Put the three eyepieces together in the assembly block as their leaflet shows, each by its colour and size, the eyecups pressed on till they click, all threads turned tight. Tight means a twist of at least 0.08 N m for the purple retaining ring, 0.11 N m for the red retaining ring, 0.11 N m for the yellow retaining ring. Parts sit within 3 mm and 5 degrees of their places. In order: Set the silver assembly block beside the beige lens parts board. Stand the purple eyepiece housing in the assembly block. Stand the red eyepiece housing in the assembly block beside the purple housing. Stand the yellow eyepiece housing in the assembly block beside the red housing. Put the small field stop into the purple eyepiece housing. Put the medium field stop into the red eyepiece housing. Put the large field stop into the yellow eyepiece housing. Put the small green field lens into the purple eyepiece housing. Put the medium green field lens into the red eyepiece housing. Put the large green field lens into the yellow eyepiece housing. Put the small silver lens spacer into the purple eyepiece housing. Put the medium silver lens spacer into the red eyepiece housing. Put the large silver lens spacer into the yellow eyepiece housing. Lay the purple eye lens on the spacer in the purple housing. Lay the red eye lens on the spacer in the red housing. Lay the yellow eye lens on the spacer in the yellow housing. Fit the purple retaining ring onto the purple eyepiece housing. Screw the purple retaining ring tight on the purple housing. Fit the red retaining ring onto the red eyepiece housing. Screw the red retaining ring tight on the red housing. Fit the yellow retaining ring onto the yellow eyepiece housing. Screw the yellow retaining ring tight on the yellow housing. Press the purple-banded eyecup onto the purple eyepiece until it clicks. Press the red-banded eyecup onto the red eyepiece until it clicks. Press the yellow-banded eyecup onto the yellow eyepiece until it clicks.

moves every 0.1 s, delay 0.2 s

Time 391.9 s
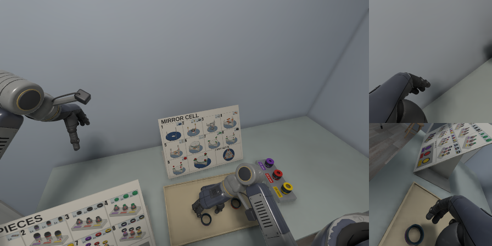C540 R523665315499600500401499489050t515515624i524579625m506580625r490540566l479539560e567637252 L418589345500600500524500403096t515512623i521394624m504394625r487393622l472396602e388584268

R501503499
hold
hold
R501506498
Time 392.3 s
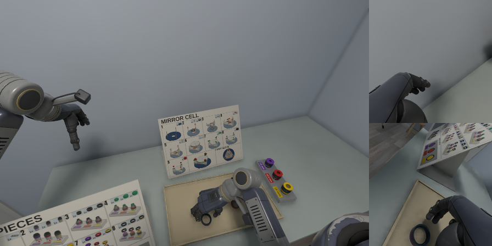C540 R523668315499600499401499489050t515515624i524579625m506580625r490540566l479539560e566638251 L418589345500600500524500403096t515512623i521394624m504394625r487393622l472396602e387584268

R501513498501500500500
R501513499
R500510499
hold
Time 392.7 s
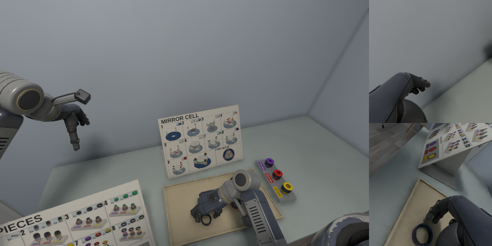C540 R523672315499600500401499489050t515515624i524579625m506580625r490540566l479539560e563638249 L418589345500600500524500403096t515512623i521394624m504394625r487393622l472396602e388584268

R501501498
R501500498
hold
hold
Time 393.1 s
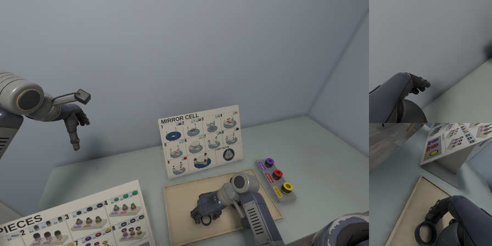C540 R523674315499600500401499489050t515515624i524579625m506580625r490540566l479539560e563638249 L418589345500600500524500403096t515512623i521394624m504394625r487393622l472396602e388584268

hold
hold
R501500498
hold
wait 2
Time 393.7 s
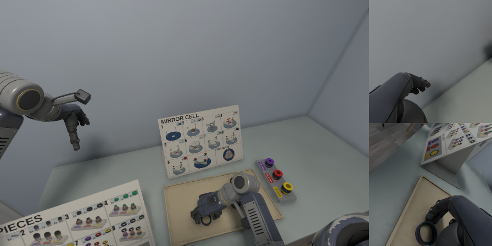C540 R523674315499600500401499489050t515515624i524579625m506580625r490540566l479539560e563638248 L418589345500600500524500403096t515512623i521394624m504394625r487393622l472396602e388584268

Rt500506500i500495500m500496500
hold
Ri500495500m500496500
Rt500504500i500495500m500496500
Ri500495500m500496500
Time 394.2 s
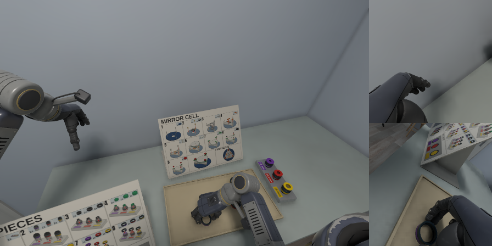C540 R523674315499600500401499489040t515520624i524575625m506576625r490540566l479539560e563638248 L418589345500600500524500403096t515512623i521394624m504394625r487393622l472396602e388584268

Rt500498500i500501500m500496500
Ri500501500m500496500
Rt500503500i500498500m499500500
Rt500510499i500494500m500499500r500500499l500500499
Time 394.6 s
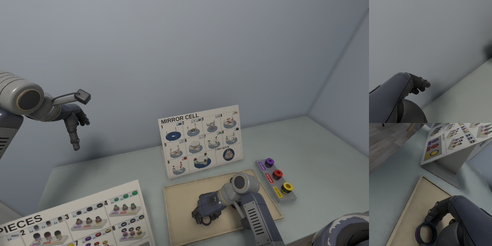C540 R523674315499600500401499489040t515518624i524574625m506572625r490540566l479539560e563638248 L418589345500600500524500403096t515512623i521394624m504394625r487393622l472396602e388584268

Ri500494499r500500497l500500497
Rt500507499i499496499m500498499
Rt501508499i499495499m500496499r500500497
Rt501509499r500500497l501501498
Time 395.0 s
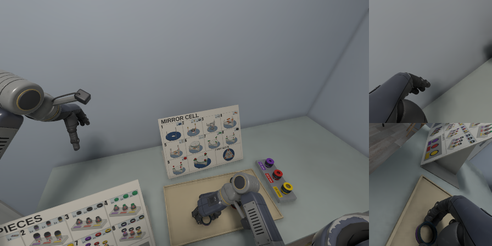C540 R523674315499600500401499489036t515521624i524572625m506573625r490540564l479539557e563638248 L418589345500600500524500403096t515512623i521394624m504394625r487393622l472396602e388584268

Rt501510498m500496499l501501498
Rt501511498i499493499m500495499r500500497l501501498
R501496499t501512498m500494499r500500497l500500498
R501490499l500500498
R501482499r500501497l500500498
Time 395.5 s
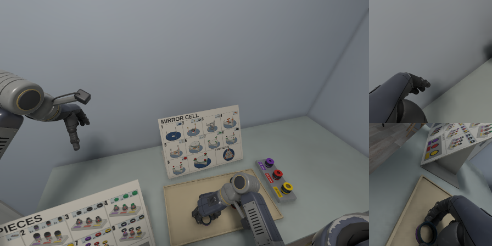C540 R523674315499600500401499489036t515521624i524572626m506572625r490540560l479540555e563638249 L418589345500600500524500403096t515512623i521394624m504394625r487393622l472396602e388584268

R502475499i499492498m500494498l500501498
R507471503500502500500t502513497
R516468510500505500500r500501499l500501499
R526473517500508500500t502515497
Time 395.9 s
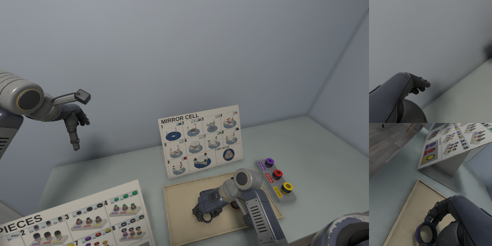C540 R524665315499600500401499489035t515521624i524571626m506572625r490541557l478541552e568637252 L418589345500600500524500403096t515512623i521394624m504394625r487393622l472396602e388584268

R535485524500510500500m500494498r499501499
R541494529500512500500r499501499
R543498530500512500500
R543500530500512500500e523487512
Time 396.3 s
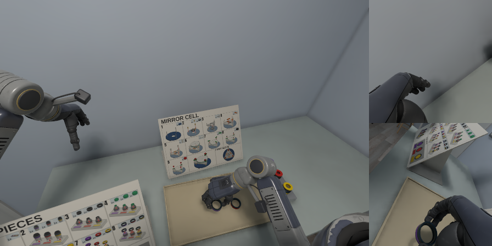C540 R536656324500600500400500502035t515521624i524571625m506571625r490542556l478542551e578633260 L418589345500600500524500403096t515512623i521394624m504394625r487393622l472396602e387584268

R543500530500512500500
R543500530501513500500
R542500530501513499500
R542500530500512499500
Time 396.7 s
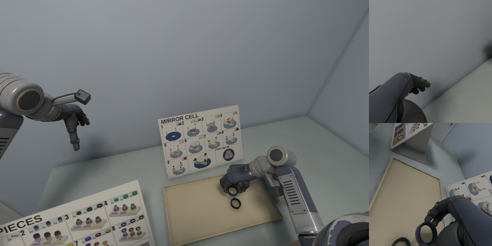C540 R555656338499600500402499521035t515521624i524571625m506571625r490542556l478542551e587628265 L418589345500600500524500403096t515512623i521394624m504394625r487393622l472396602e387584268

R542500530500512500500
R542499530501512500500e516483517
R542499529501513499500e516482517
R543499529501513499500
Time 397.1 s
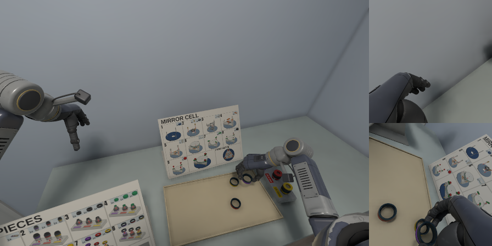C540 R573656352499600499408499539035t515521624i524571625m506571625r490542556l478542551e594621272 L418589345500600500524500403096t515512623i521394624m504394625r487393622l472396602e387584268

R542499530501512500500
R540500529500512500500
R538500527500511499500
R533500523501510499500
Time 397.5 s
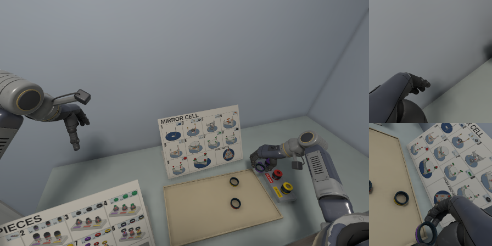C540 R592656366499600500417499556035t515521624i524571625m506571625r490542556l478542551e598613282 L418589345500600500524500403096t515512623i521394624m504394625r487393622l472396602e387584268

R527502519501508499500
R520505513500506499500
R512507508500504499500t500515497r500501500
R506507503
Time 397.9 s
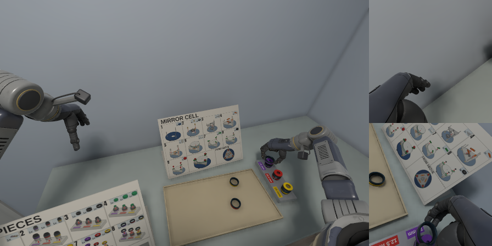C540 R606657376499600500426500567035t515521624i524571625m506571625r490542556l478542551e599605291 L418589345500600500524500403096t515512623i521394624m504394625r487393622l472396602e387584267

R502503500501501500500
hold
hold
hold
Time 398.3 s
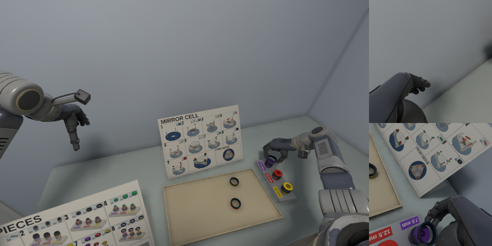C540 R608659378499600500428499569035t515521624i524571625m506572625r490543556l478542551e599604292 L418589345500600500524500403096t515512623i521394624m504394625r487393622l472396602e387584267

R499499499
Rt502520496i499490498m500491498
R498501499t504534489i498483496m500485495r500499501
R498503498t506546480i497476492m499478491
R499505498
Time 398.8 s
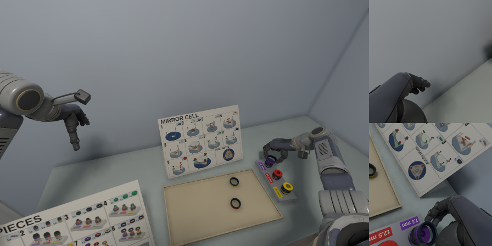C540 R608659378499600500428499569035t515521624i524571625m506572625r490543556l478542551e599604292 L418589345500600500524500403096t515512623i521394624m504394625r487393622l472396602e387584267

R499505499t506546479i497474491m499476490r500501499
R499504499
R499504499
R499504499
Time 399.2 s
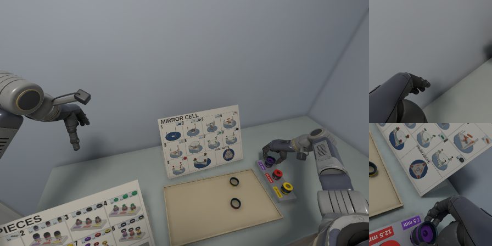C540 R608662378499600500428499569033t515523624i525570625m505571625r490543557l478542551e598605293 L418589345500600500524500403096t515512623i521394624m504394625r487393622l472396602e387584267

R500507499
R500510499
R500512499
R500515498
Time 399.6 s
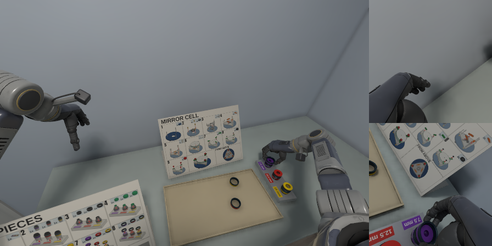C540 R608663379499600501428499569032t515523624i526570625m505571625r490543556l478542551e598604294 L418589345500600500524500403096t515512623i521394624m504394625r487393622l472396602e388584268

R500517498
R500516499
hold
hold
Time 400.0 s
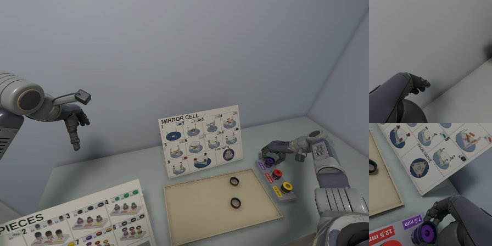C539 R609664379500600502428499569032t515522624i526569625m505570624r490543556l478542551e598604296 L418589346500600500524500403096t515512623i521394624m504394625r487393622l472396602e388584269

R500507498t505544481i495479493m500480493
R500498498t504540484i495481494m500482494
R501494498t503536487i496483495m500484494e505498496
R501492498t503532490i497484496m500485495l500500499
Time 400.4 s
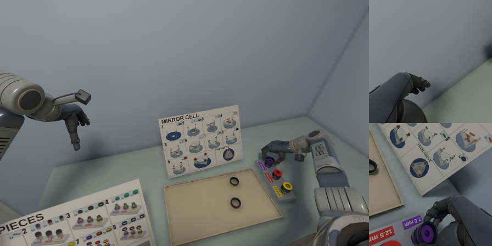C540 R608663379500600501428499569032t515522624i526569625m505570625r490543556l478542551e598605295 L418589346500600500524500403096t515512623i521394624m504394625r487393622l472396602e388584269

R500492498t502527492i497486497m501487496
hold
hold
hold
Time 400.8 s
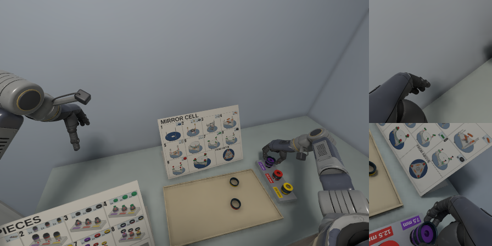C540 R608661378499600500428499569034t515522624i525570626m506571625r490543556l478542550e599604292 L418589345500600500524500403096t515512623i521394624m504394625r487393622l472396602e387584267

R500502499
R500505498
R499504498
hold
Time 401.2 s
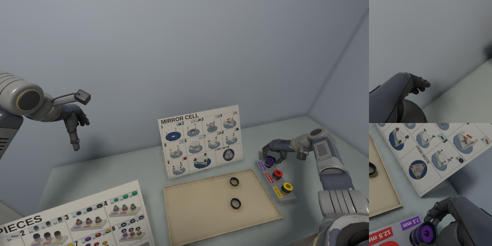C540 R608662378499600500428499569034t515522624i525570626m506571625r490543556l478542550e599604292 L418589345500600500524500403096t515512623i521394624m504394625r487393622l472396602e387584267

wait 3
Rt501514497i499493498m500493498
Rt499500500i500499500m500499500
Rt500499500i500502500m500501500
Rt500498500i500503500m500503500
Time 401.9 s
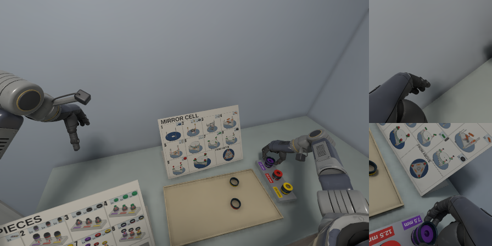C540 R608663378499600500428499569034t515521624i525570626m506572625r490543556l478542550e598604293 L418589345500600500524500403096t515512623i521394624m504394625r487393622l472396602e387584267

Rt500497500i500504500m500504500
Rt500494500i499506500m500506500r500499502l500499501
Rt500496500m500504500r500500504l500499503
Rt500498500i499502500m500501500r500499504l501498506
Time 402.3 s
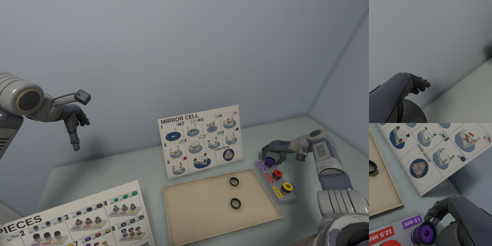C540 R608663378499600500428499569041t515518625i525574626m506575626r490543556l478542550e598604293 L418589345500600500524500403096t515512623i521394624m504394625r487393622l472396602e387584267

Rt500501500r500498506l501499504
Rr500498505
Rr500500503l500500502
Rr500500502
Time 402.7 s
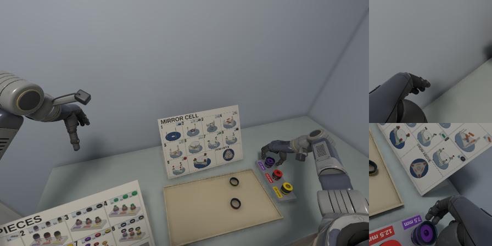C540 R608663378499600500428499569047t515516625i524578626m506578626r490541562l478540555e598604293 L418589345500600500524500403096t515512623i521394624m504394625r487393622l472396602e387584267

Rr500500502
Rl501500502
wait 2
Rl500500501
R498498499
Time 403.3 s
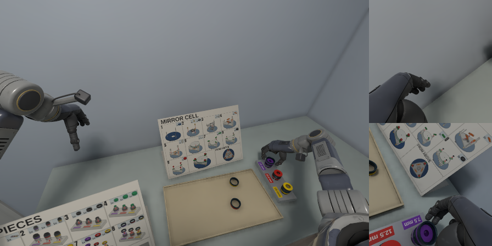C540 R608663378499600500428499569046t515516625i524577626m506577626r490541566l479540559e598604293 L418589345500600500524500403096t515512623i521394624m504394625r487393622l472396602e387584267

hold
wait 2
R496489495500498500500t500498500i499502500m500502500
R491479491500496500500
R480480481500492500500
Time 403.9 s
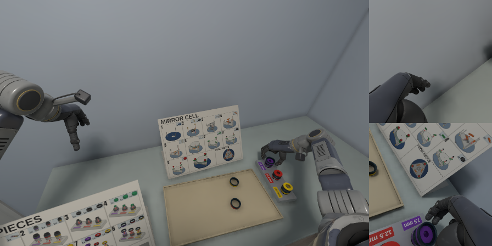C540 R607662378499600500427499569046t515516625i524577626m506577626r490541566l478539559e599605292 L418589345500600500524500403096t515512623i521394624m504394625r487393622l472396602e387584267

R468487470500487500500
R462494465500484500500
R460498464500483500500e496519477
R460499464500483500500
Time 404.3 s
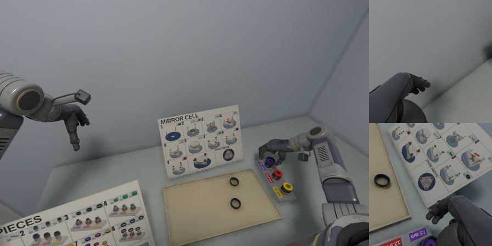C540 R597655368500600501418500557050t515515625i523579626m506579626r490541566l478539559e599613282 L418589345500600500524500403096t515512623i521394624m504394625r487393622l472396602e387584267

R460499463499483501500
R460500463499483501500
R460500463499483500500
R460500463499482500500e490513485
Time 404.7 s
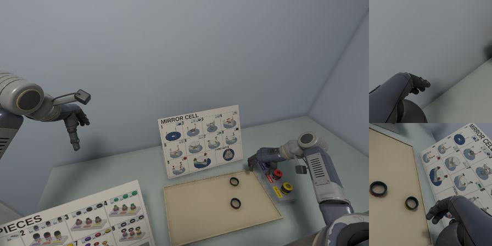C540 R580655353500600501406500534050t515515625i523579626m506579626r490541566l478539559e595621272 L418589345500600500524500403096t515512623i521394624m504394625r487393622l472396602e387584268

R461501464500483501500e490511485
R464508468500485501500
R469515472499487501500
R479522481499491500500
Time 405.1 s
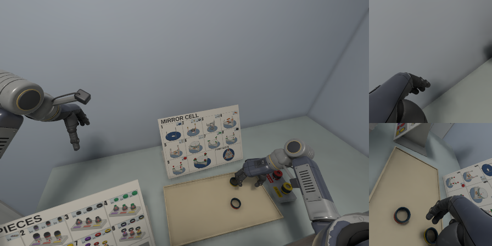C540 R563655337500600501400500510050t515515625i523579626m506579626r490541566l478539559e590627265 L418589345500600500524500403096t515512623i521394624m504394625r487393622l472396602e387584268

R489525489500495500500
R496522495
R499516498
R501508499
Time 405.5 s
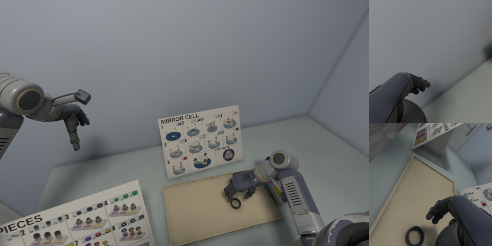C540 R555665330500600500400500498050t515515625i523579626m506579626r490541566l478539559e584631261 L418589345500600500524500403096t515512623i521394624m504394625r487393622l472396602e387584268

hold
R500500499
hold
hold
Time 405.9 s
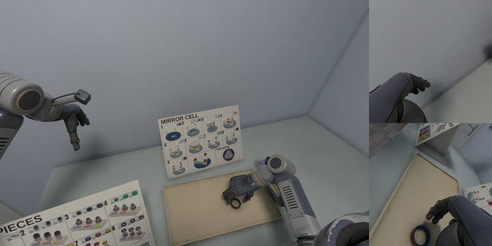C540 R555669330500600500400500498050t515515625i523579626m506579626r490541566l478539559e583631260 L418589345500600500524500403096t515512623i521394624m504394625r487393622l472396602e387584268

hold
hold
R501500500
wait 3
R500506499
R500512499
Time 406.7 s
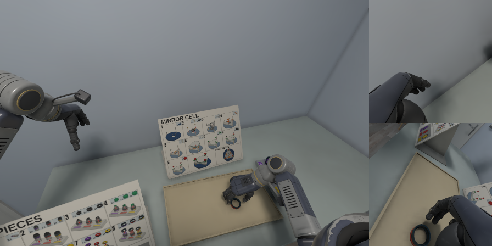C540 R555669331500600500400500498050t515515625i523579626m506579626r490541566l478539559e583631260 L418589345500600500524500403096t515512623i521394624m504394625r487393622l472396602e387584268

R500513498
R500509498500499500500
R500505499
R500501500500500500500
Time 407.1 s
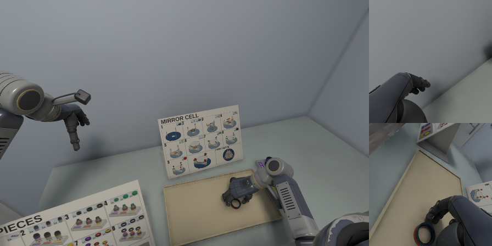C540 R555674330500600500400500498050t515515625i523579626m506579626r490541566l478539559e582632260 L418589345500600500524500403096t515512623i521394624m504394625r487393622l472396602e387584268

hold
hold
Rt500505500i500495500m500495500
Rm500494500
Rt500506500i500494500
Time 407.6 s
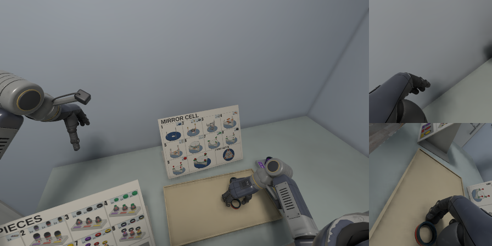C540 R555674331500600500400500498048t515515625i523579626m506579626r490541566l478539559e582632260 L418589345500600500524500403096t515512623i521394624m504394625r487393622l472396602e387584268

Rt500505500i500494500m500494500
Rt500504500i500494500m500494500
Rt500499500i500498500m500494500
Rt501506499i500497499m500498499
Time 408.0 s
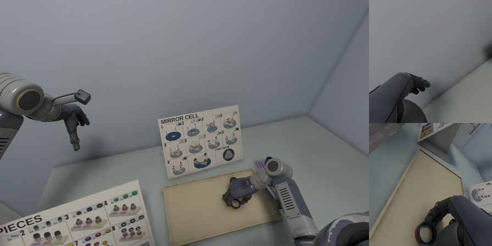C540 R555674331500600500400500498037t515519625i523572626m506572626r490541566l478539559e582632260 L418589345500600500524500403096t515512623i521394624m504394625r487393622l472396602e387584268

Rt501513498i500495499m500497498r500500498l501500498
Rt501518496i500493498m500496497r500500497
Rm500494498l501500497
Rt501516497i499491498m500492498r500500497
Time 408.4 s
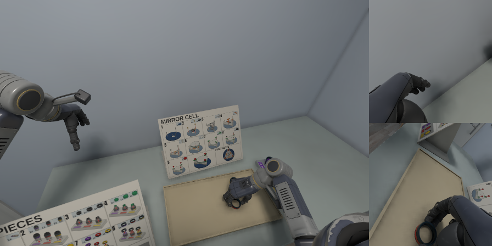C540 R555674331500600500400500498036t515521625i524571626m506571625r490541564l479540558e582632260 L418589345500600500524500403096t515512623i521394624m504394625r487393622l472396602e387584268

Rr500500497l500500498
Rl500500498
R500499498r500500497l500500498
R500494498
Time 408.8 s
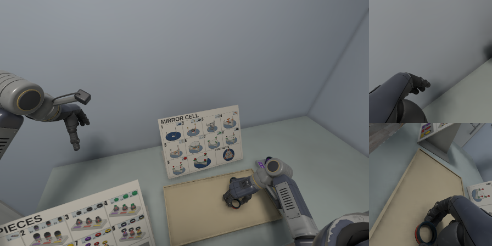C540 R555674331500600500400500498035t515521624i524571626m506571625r490541561l479540555e582632260 L418589345500600500524500403096t515512623i521394624m504394625r487393622l472396602e387584268

R500487499r500501497l500501498
R501480500
R502475500e511494506
R507470503500501500500t502516497r499501498l500501498e515491509
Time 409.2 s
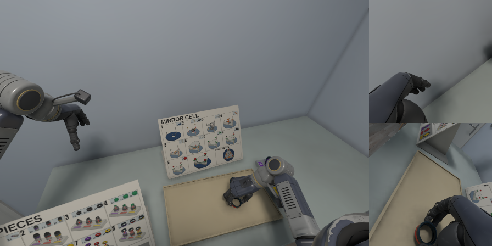C540 R556669331500600500400500498035t515521625i524571625m506571625r490541558l479540553e583631260 L418589345500600500524500403096t515512623i521394624m504394625r487393622l472396602e387584268

R515468507500503500500e517488512
R526474513500505500500
R537484519500507500500
R542493522500508500500
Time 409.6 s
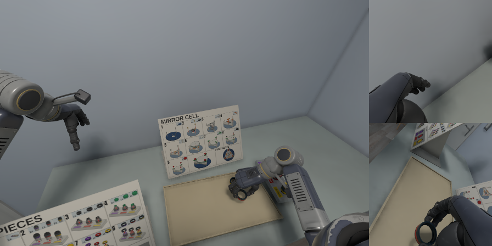C540 R562657334500600500400500502035t515521625i524571625m506571625r490542556l478541551e590626265 L418589345500600500524500403096t515512623i521394624m504394625r487393622l472396602e387584268

R543498523500507500500
R543499523500507500500
R543499522501508500500
R542499522501508500500e515479517
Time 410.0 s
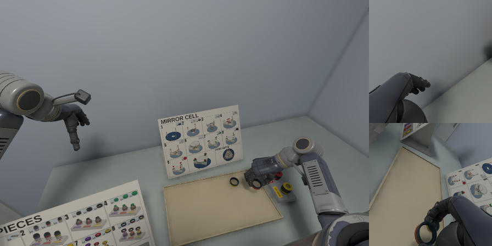C540 R581655345499600499401500513035t515521625i524571625m506571625r490542556l478541551e597619272 L418589345500600500524500403096t515512623i521394624m504394625r487393622l472396602e387584268

R542500522500508499500e514476520
R539500520500507499500e510477521
R535501518501506499500
R529502515501505499500
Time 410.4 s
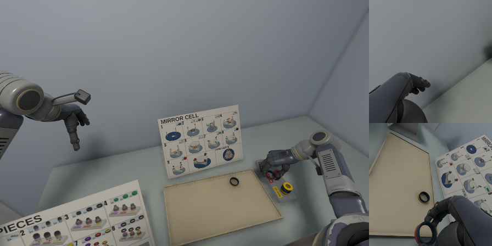C540 R599655355499600499403499525035t515521625i524571625m506571625r490542556l478541551e602609280 L418589345500600500524500403096t515512623i521394624m504394625r487393622l472396602e387584268

R523504511500505499500
R514507506
R507509503
R503505500501501500500
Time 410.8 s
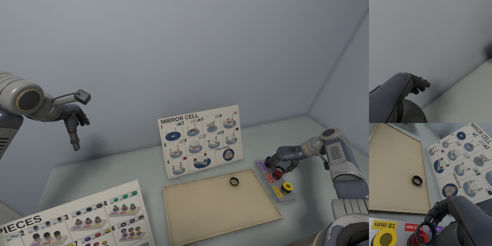C540 R610657360500600499405500531035t515521625i524571625m506571625r490542556l478541551e603603288 L418589345500600500524500403096t515512623i521394624m504394625r487393622l472396602e387584267

hold
hold
R499499499
hold
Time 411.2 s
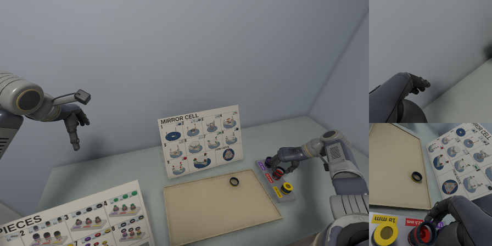C540 R610659361500600500405499532035t515521625i524571625m506571625r490542556l478541551e603602289 L418589345500600500524500403096t515512623i521394624m504394625r487393622l472396602e387584268

R499500499t503521495i498489498m500491497r500501500
R499502499t504535488i497482495m500484494r500501501l501500501
R499504499t506547479i497475492m499478491
R499505499
R499505499i497474491m499477490r500500499
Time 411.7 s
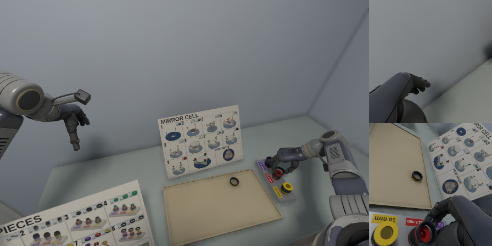C540 R610660361500600500405500532034t516522624i524571626m506570625r490543557l478541552e603603289 L418589345500600500524500403096t515512623i521394624m504394625r487393622l472396602e387584267

R499504498t505546479l500500499
R499503498
R499504499
R499507499
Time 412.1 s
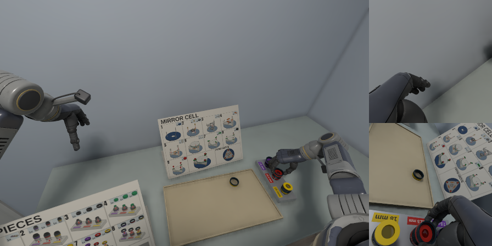C540 R610662361500600500405500532033t516522624i524571626m506570625r490543556l478541551e602603289 L418589345500600500524500403096t515512623i521394624m504394625r487393622l472396602e387584268

R499510499
R499512498
R500515498
R500517498
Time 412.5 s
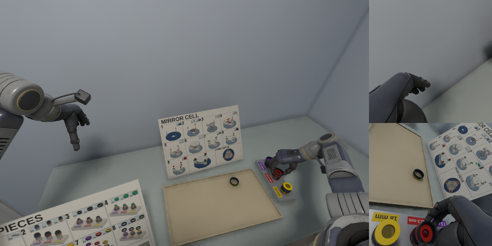C540 R611663362500600501405499532033t516522624i524571625m506569625r490542556l478541551e602603291 L418589346500600500524500403096t515512623i521394624m504394625r487393622l472396602e388584269

hold
hold
R500515498
hold
